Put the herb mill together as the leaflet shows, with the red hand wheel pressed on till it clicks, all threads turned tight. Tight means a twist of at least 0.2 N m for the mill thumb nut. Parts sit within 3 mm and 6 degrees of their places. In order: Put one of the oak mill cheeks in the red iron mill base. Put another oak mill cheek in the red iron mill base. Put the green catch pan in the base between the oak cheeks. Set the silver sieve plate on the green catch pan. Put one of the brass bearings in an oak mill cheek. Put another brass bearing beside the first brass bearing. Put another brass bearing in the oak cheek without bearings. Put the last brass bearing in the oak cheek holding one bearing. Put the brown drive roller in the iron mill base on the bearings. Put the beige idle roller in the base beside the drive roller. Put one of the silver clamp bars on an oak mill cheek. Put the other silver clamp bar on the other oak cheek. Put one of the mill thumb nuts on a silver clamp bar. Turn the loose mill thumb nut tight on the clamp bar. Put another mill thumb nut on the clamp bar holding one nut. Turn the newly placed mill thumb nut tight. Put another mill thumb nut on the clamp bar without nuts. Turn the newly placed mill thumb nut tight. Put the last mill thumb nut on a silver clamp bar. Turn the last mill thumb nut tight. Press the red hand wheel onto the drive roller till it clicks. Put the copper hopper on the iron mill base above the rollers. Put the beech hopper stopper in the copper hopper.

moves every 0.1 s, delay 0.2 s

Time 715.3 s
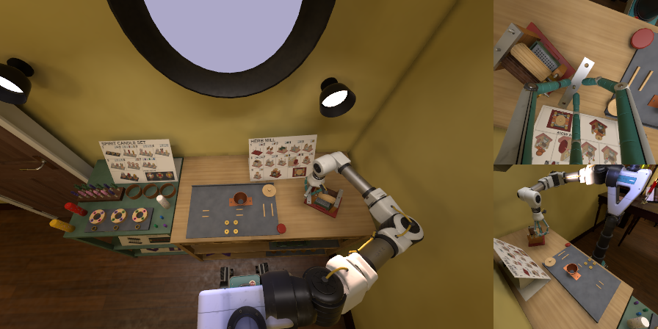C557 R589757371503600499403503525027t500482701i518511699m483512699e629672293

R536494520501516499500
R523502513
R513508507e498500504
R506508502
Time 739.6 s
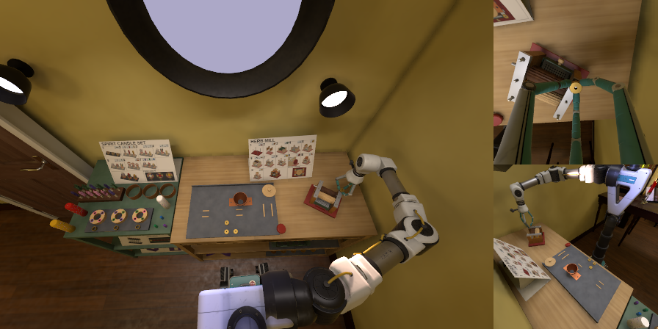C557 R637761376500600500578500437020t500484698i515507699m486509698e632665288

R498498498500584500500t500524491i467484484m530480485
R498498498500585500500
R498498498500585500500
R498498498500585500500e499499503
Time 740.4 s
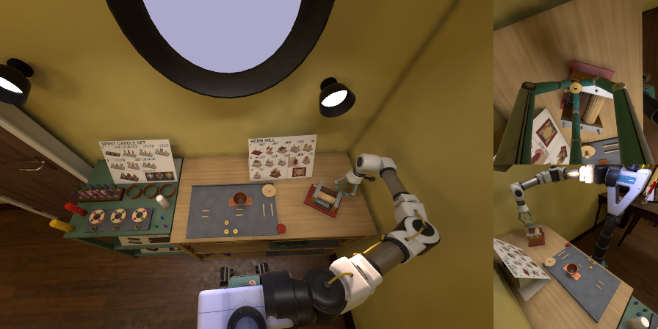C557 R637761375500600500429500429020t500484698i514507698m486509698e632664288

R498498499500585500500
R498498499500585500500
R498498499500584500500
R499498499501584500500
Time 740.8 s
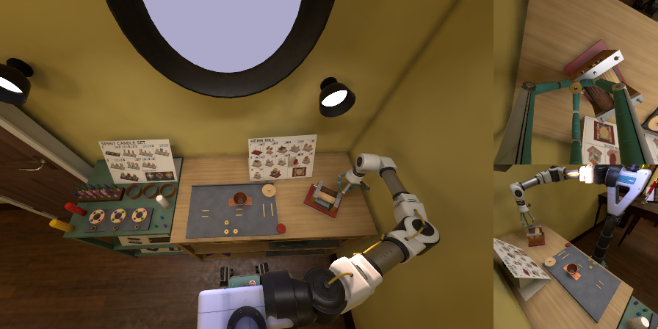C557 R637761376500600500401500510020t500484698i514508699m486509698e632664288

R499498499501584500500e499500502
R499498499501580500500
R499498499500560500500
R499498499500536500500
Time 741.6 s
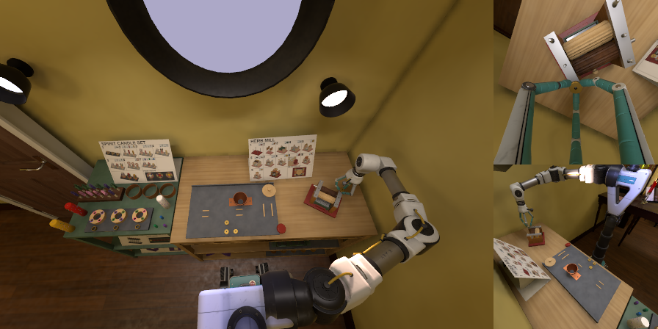C557 R637761376500600500495500600020t500484698i514508699m486509698e632664289

R499498499500498500500t500518494i475488489m523485490
R499498499500492500500t500506498i491496497m508495497
R499498499500473500500t500499500i501500500m499500500
R499498499500451500500t500499500i501501500m499501500
R499498498500434500500t500499500i502501500m499501500
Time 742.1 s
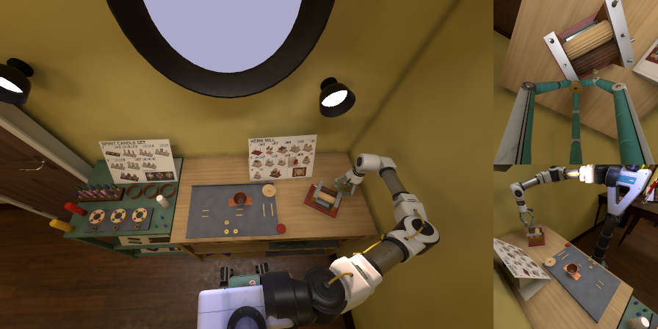C557 R637761376500600500493500600021t500484698i514508699m485509699e632664289

R499498498500425500500t500498500m499502500
R499498498500422500500t500498500i502500500m498502500
R499499498500421500500
R499499499500421500500t500499500i502501500e498500503
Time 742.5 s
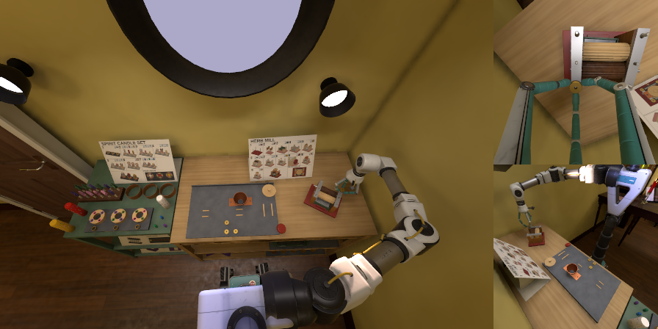C557 R637761376500600500440500580026t500481699i517510699m483510699e632664288

R498498499500421500500t500498500i502502500m499500500
R498498499500420500500m498500500
R498498498500420499500t500498501i502501501
R499499498500420500500m499500501
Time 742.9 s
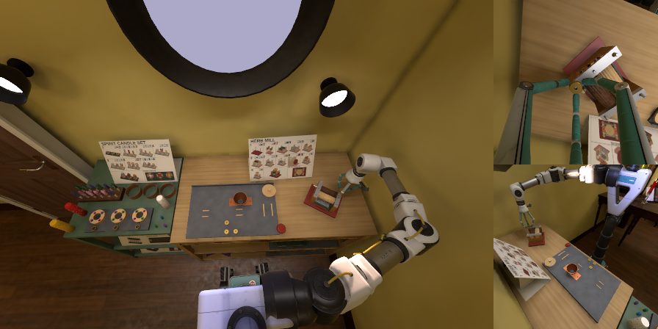C557 R637761376500600500400500509030t500479699i519511699m481512699e632664289

R499498498500421500500
R499498498500421500500
R498498499501421500500
R498498499501420500500
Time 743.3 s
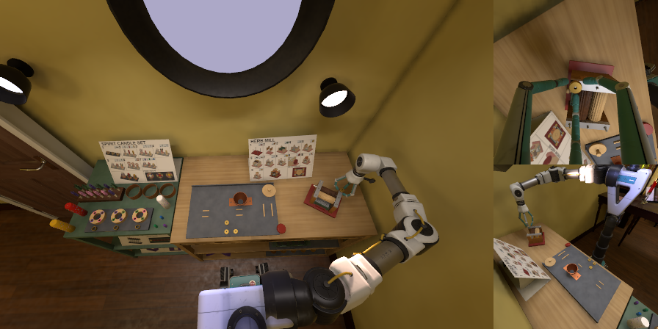C557 R637761376500600500420500440034t500477699i521512700m480512699e632665289

R499498499501420500500e499499504
R499498499500420499500
R499498499500421499500
R498498499500421500500
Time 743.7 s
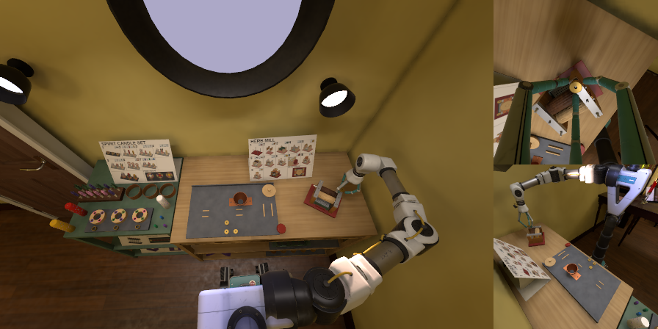C557 R637761376500600500502500400034t500477700i521512700m480512700e632665288

R498498498500421500500
R499499498500420500500
R499498498500420500500
R499499499500420500500
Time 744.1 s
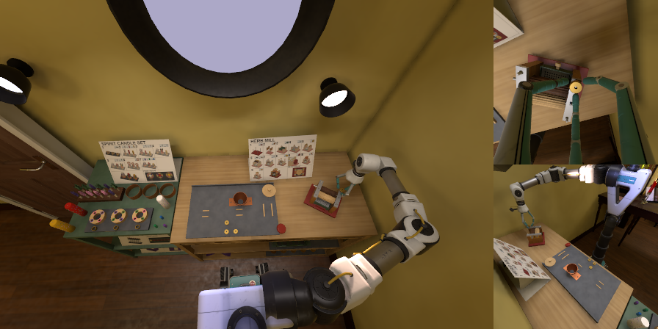C557 R637761376500600500576500435034t500477700i521512700m480512700e632664289

R499498499500421500500
R499499499500421500500
R499498499500421500500
R499498498500420500500
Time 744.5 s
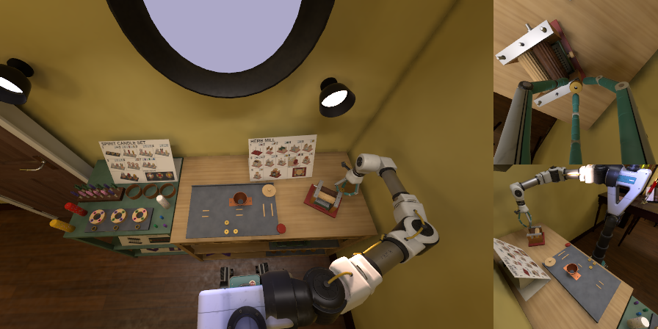C557 R637761376500600500599500514034t500477700i521512700m480512700e632665288

R499498498500424500500e499499502
R498498498500444500500
R499498499500467500500
R498498499
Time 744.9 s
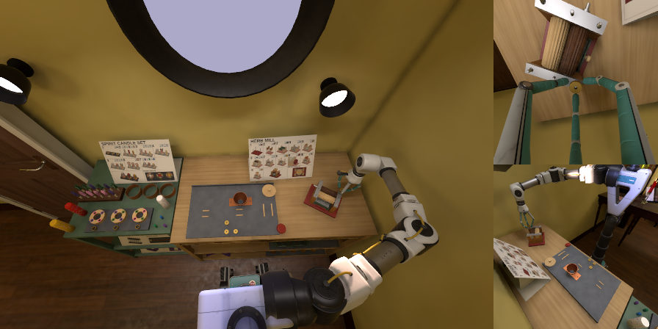C557 R637761376500600500556500583034t500477700i521512700m480512700e632665288

hold
hold
hold
R499498499500501500500t500503500i497498500m503498500
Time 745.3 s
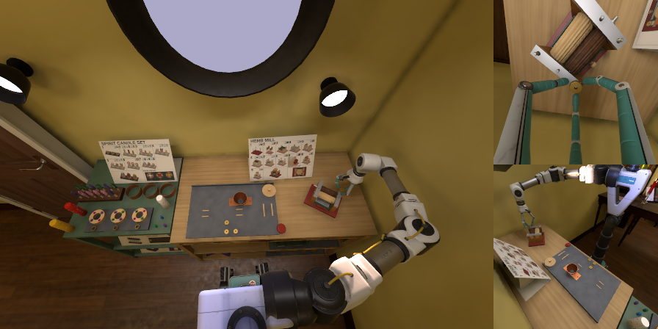C557 R637761376500600500531500595034t500477700i521512700m480512700e632664289

R499498499500503500500t500505500i495497500m505497500
R499498499500508500500t500505500i495497500m505497500
R499498499500515500500t500505500i495498500m504498500
R499498499500535500500t500507498i491495497m509495497
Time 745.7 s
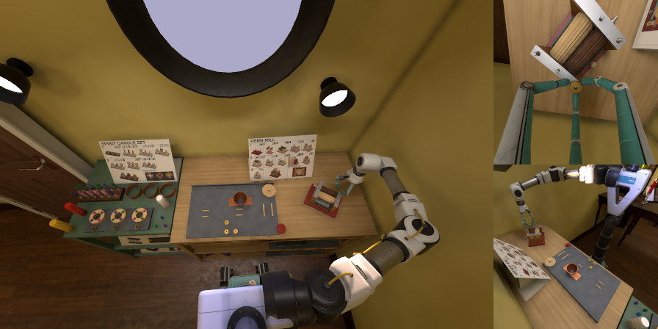C557 R637761376500600500532500595026t500480700i517510700m483510700e632664289

R499498499500556500500t500513495i483491493m517490493
R499498499500572500500t500514495i482490492m518488492
R499498499500580500500t500512496i484492494m515490494
R499498499500583499500t500513496i482491493m517489493
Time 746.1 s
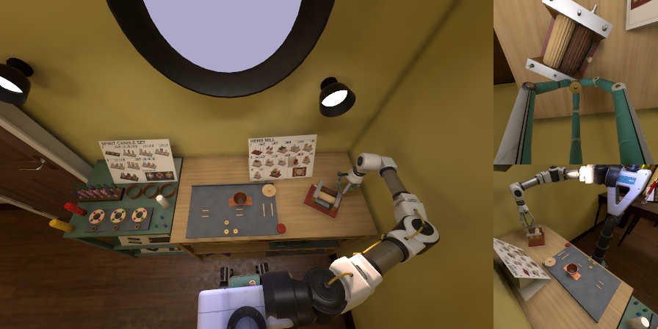C557 R637761376500600500565500576021t500483699i515508699m486509699e632664289

R498498499500584499500t500516495i479490492m520487492
R498498499500584499500t500518493i477488490m522486490
R499498498501584500500
R499498498501584500500t500517494e499500503
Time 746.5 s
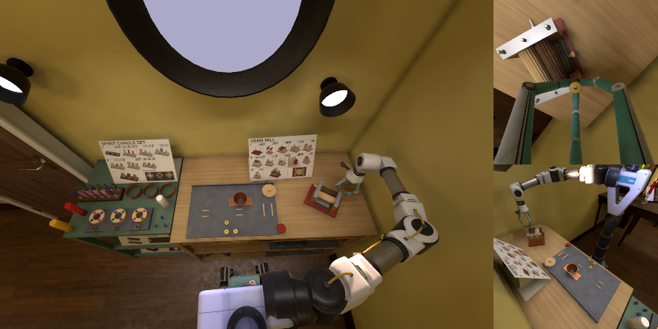C557 R637761376500600500600500500021t500483699i514508699m486509699e632664289

R499498498501585500500t500518494i475486489m524484489
R499498499500585500500t500520493i473485488m526483488
R499498499500585500500
R499498499500584500500
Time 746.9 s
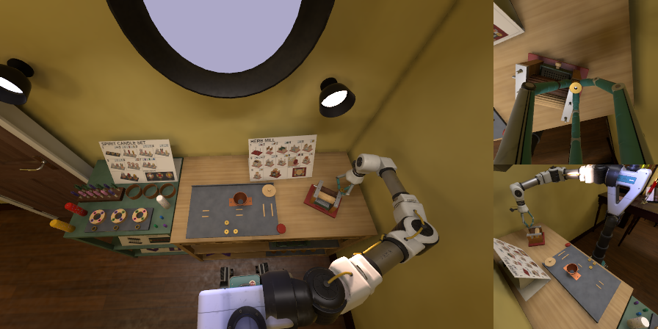C557 R637762376500600500563500422020t500484698i514508699m486509699e632665288

R499498499500584500500
R499498499500584500500
R499498499500585500500e499499502
R499498499500585500500
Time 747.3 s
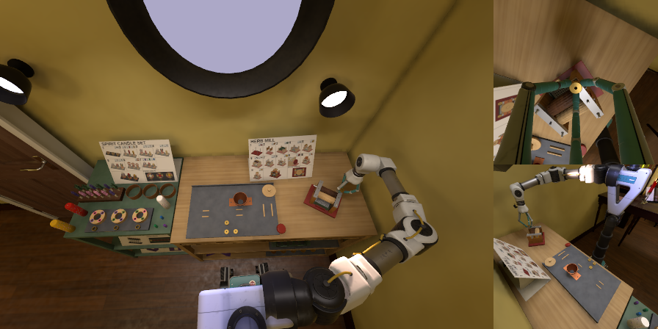C557 R637762376500600500479500402020t500484698i514508699m486509699e632665289

R499498499500585500500
R499498499500585500500
R499498499500584500500
R499498499500584500500
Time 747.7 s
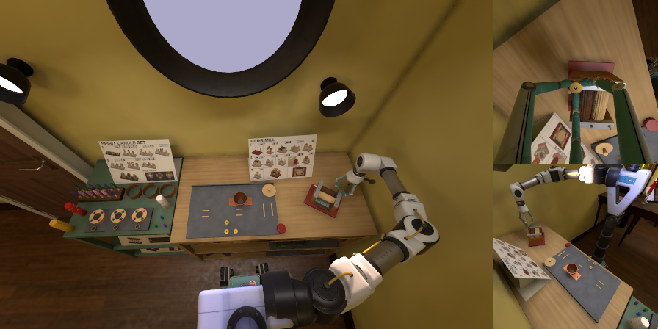C557 R637761376500600500410500456020t500484698i515508699m486509699e632664289

R499498499500584500500
R499498499500585500500t500519494i473486488m525482488
R499498499500585500500
R499498499500585500500e498499504
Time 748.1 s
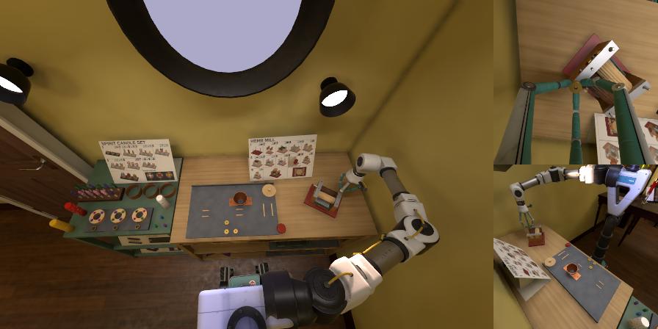C557 R637761376500600500409500542020t500484698i515508699m486509699e632664289

R499498499500580500500
R499498499500560500500i474487488m524483488
hold
hold
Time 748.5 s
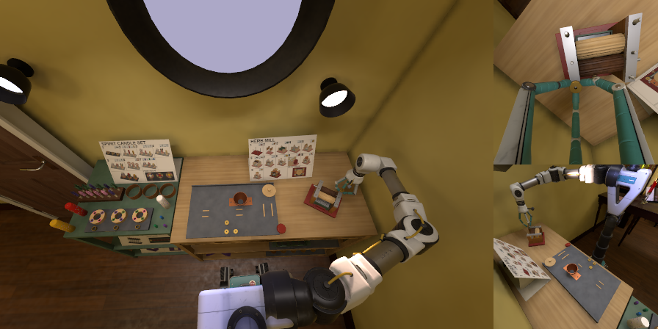C557 R637762376500600500474500596020t500483699i515508699m486508699e632664289

hold
hold
hold
R499498498500498500500t500515495i480490492m518488492
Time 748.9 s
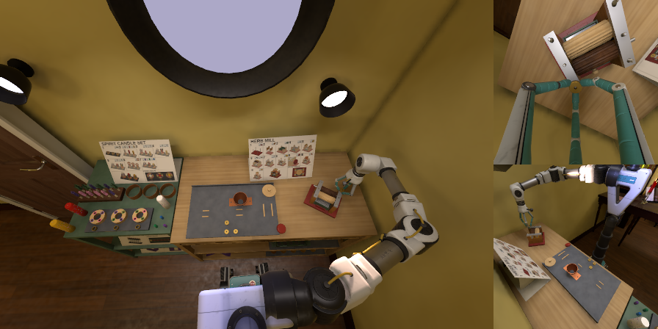C557 R637762376500600500494500600020t500483699i514508699m486508699e632664289

R499498498500493500500t500505499i493497498m506496498
R499498498500473500500t500499500i501500500m499500500
R499498498500452500500t500499500i501500500m499501500
R499498499500434499500t500498500i502500500m499501500
R499498499500426499500t500498500i502500500m499502500
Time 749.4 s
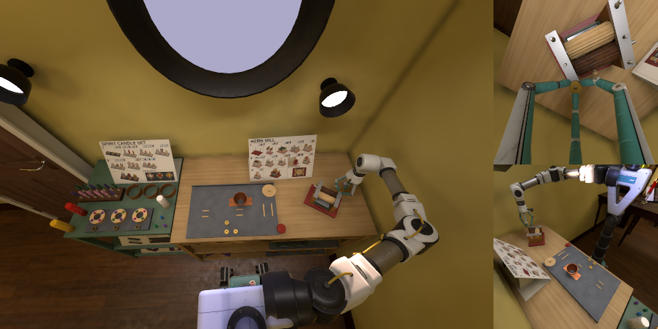C557 R637762376500600500487500599022t500482699i515509699m484508699e632664289

R498498499500422500500t500496500i503500500m498502500
R498498498500421500500t500498500
R498499498500421500500i502501500m498501500
R499498498500421500500t500499500i501501500m498501500
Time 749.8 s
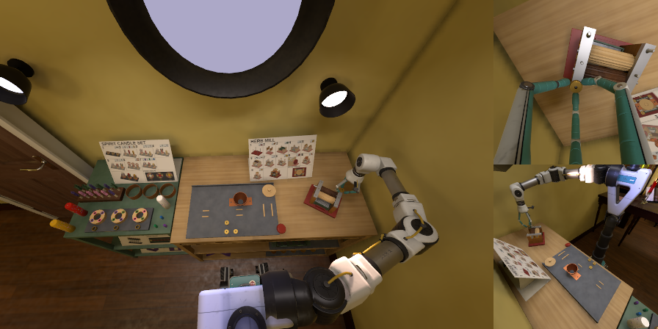C557 R637762376500600500425500566028t500479699i518510700m483510699e632665289

R499498499500421500500i501501500
R499498499500421500500e498499504
R498499499500421500500
R499498498501421500500i500501500
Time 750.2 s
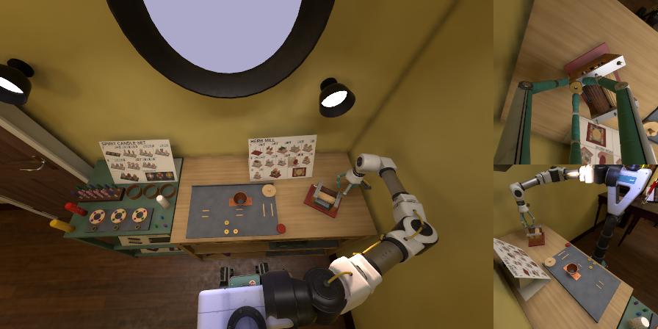C557 R637762376500600500401500488033t500477699i520511700m480511699e632665289

R498498499501420500500
R499498498501420500500
R499498499500420499500
R499498499500421499500
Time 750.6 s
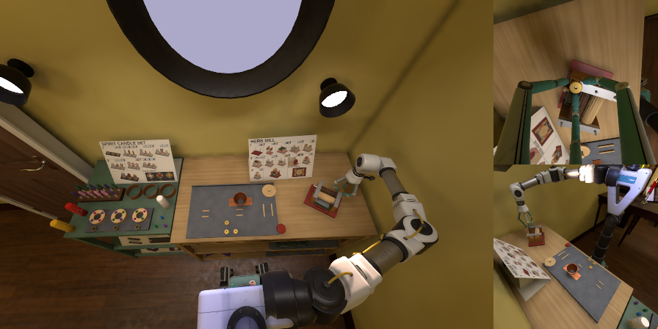C557 R637762376500600500442500418034t500477699i520512700m480511699e632665289

R498498499500421500500
R498498498500421500500
R499498498500421500500
R499499498500421500500
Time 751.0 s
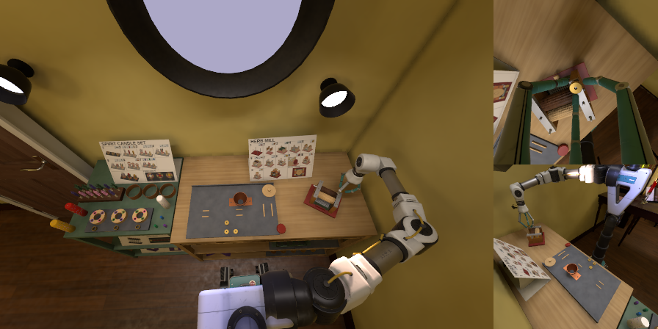C557 R637762376500600500523500403034t500477699i520512700m480511699e632665289

R499499498500421500500
R499498499500421500500e499500502
R499498499500421500500
R499497499500421500500
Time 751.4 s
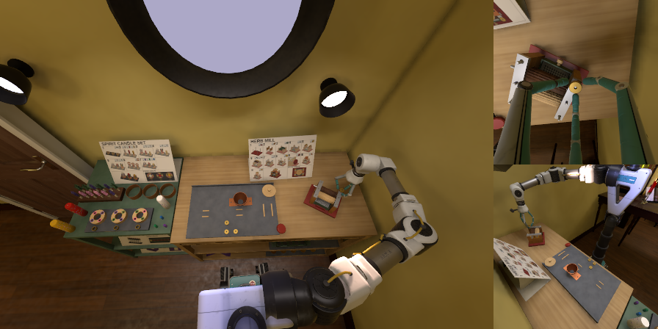C557 R637762376500600500587500451034t500477699i520512700m480511699e632666289

R498498499500421500500
R498498498500421500500
R498499498500421500500
R499499498500424500500
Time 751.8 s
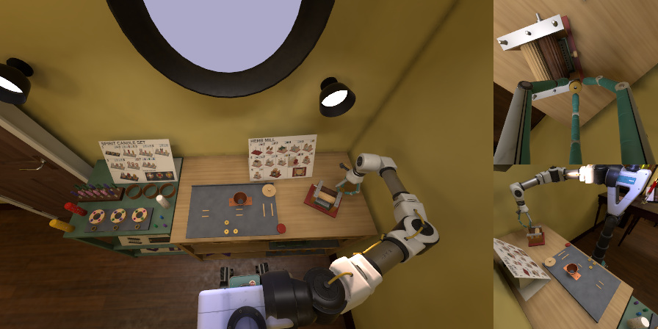C557 R637761376500600500595500532034t500477699i520512700m480511699e632664289

R499499499500444500500
R499498499500466500500
hold
hold
